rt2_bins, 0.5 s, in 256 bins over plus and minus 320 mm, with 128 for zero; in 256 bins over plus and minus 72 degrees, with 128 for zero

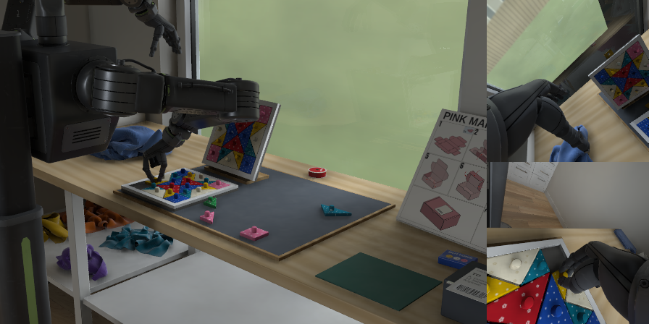R 381 87 40, 0 -1 -100, -52 85 -1, 5, tips 13 29 104, 21 46 106, 5 47 105, -9 35 48, -18 34 44. L 529 210 364, 0 0 -100, -100 0 0, 81, tips 13 10 103, 18 -89 104, 3 -90 105, -11 -90 102, -24 -88 86. Base. Camera -681 -1322 624, 68 68 -29, 71 -71 0

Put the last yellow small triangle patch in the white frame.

0 128 128 127 128 128 128 210 128 123 129 129 132 129 128 132 129 128 128 128 128 128 128 128 128 128 128 128 128 0 128 128 128 128 128 128 128 128 128 128 128 128 128 128 128 128 128 128
